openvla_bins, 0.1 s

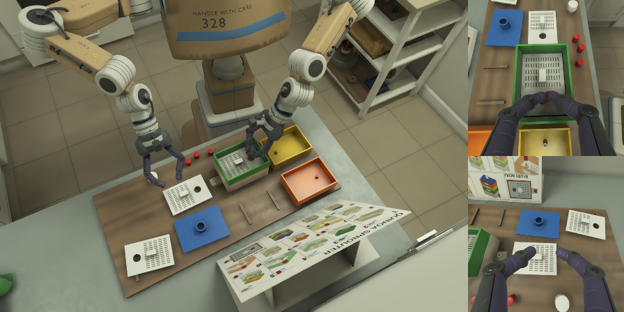R -175 63 937, 31 87 38, -89 41 -21, 30, tips 0 -24 146, 0 23 146. L 49 -16 1018, -46 61 64, -46 -78 42, 0, tips 0 10 145, 0 -7 145. Base. Camera 988, -1 -49 -87

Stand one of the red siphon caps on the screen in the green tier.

128 128 128 128 128 128 62 128 128 128 128 128 128 128 130 131 128 128 128 0 128 128 128 128 128 129 128 128 128
